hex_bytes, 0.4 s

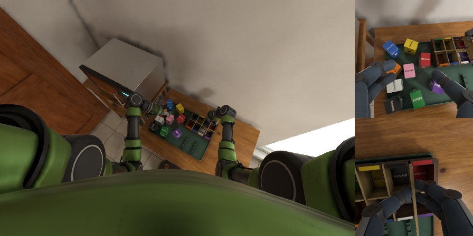R 263 901 361, 10 99 -4, 86 -10 -50, 0, tips 0 -9 144, 12 7 146, -12 7 146. L -78 722 386, 40 81 44, 74 0 -67, 58, tips 0 38 146, 12 -37 146, -12 -37 146. Base. Head 5 66. Camera 1017, 0 91 41, 100 0 0

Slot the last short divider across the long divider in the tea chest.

7E27F58567F885D818FFF8008008008008008008008008007FE8037FC8008008008A4800800800800800800800800800800800800800800
